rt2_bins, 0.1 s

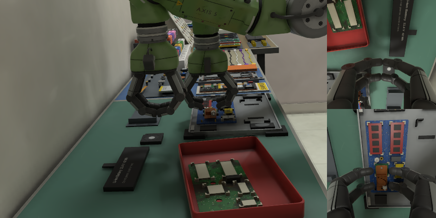R 430 87 32, 0 -9 -100, -100 1 0, 30, tips 19 -23 131, 18 23 130, -18 23 131, -18 -23 131. L 529 266 76, 0 0 -100, 100 -2 0, 0, tips 18 9 130, 18 -4 130, -18 -6 130, -18 6 130. Base. Camera 419 1044 324, 12 -95 -29, -99 -10 -8

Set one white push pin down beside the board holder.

0 129 120 129 131 128 128 194 128 128 128 128 128 128 128 128 128 128 128 128 128 128 128 128 128 128 254 128 128 128 128 128 128 128 128 128 128 128 128 128 128 128
